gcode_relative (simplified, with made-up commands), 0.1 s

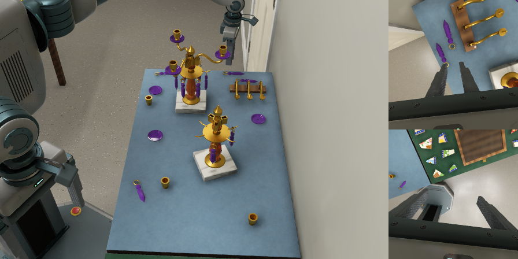R 478 -210 1180, 0 0 -100, 0 -100 0, 128. L 336 851 853, 1 -1 -100, 25 -97 1, 32. Base. Camera 893 -414 1821, -35 61 -71, 87 50 0

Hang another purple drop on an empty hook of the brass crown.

T2 G91 G1 X-2.6 Y2.7 Z-13.7 A-0.1 B0.1 C2.4 S32.2
